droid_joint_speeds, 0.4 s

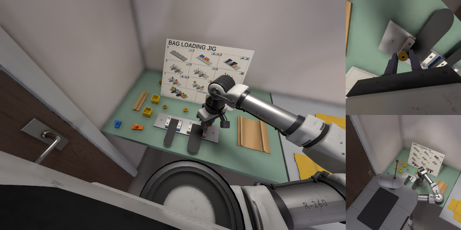R joints 75 97 -88 134 -84 87 15, 580 -44 876, -1 0 -100, -70 71 0, 30. Torso joints 593. Base. Camera 241 20 1375, 57 16 -81, 27 -96 0

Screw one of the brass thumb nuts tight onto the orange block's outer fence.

[-0.01, -0.11, 0.03, 0.00, -0.05, 0.10, -2.20, 0.73, 0.004, 0.000, 0.000, 0.000]
